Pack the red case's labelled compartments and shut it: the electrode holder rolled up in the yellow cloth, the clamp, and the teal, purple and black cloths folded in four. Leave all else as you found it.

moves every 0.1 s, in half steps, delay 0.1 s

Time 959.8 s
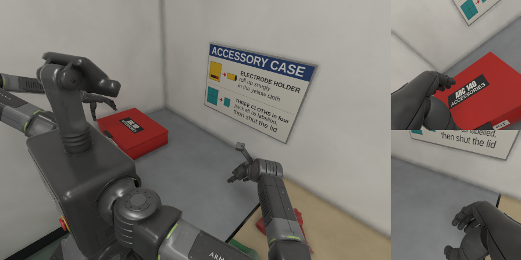C534 R543642382450584521557514581040t515520624i521574626m504574625r487575622l472577609e544604274 L383629473516598515432522430096t515512623i521394624m504394625r487393622l473399604e318560390

hold
hold
hold
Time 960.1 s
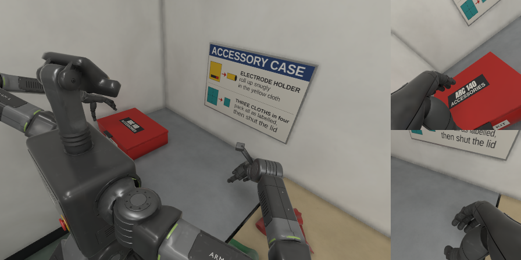C534 R543642382450584521557514581040t515520624i521574626m504574625r487575622l472577609e544604274 L383629473516598515432522430096t515512623i521394624m504394625r487393622l473399604e318560390

done
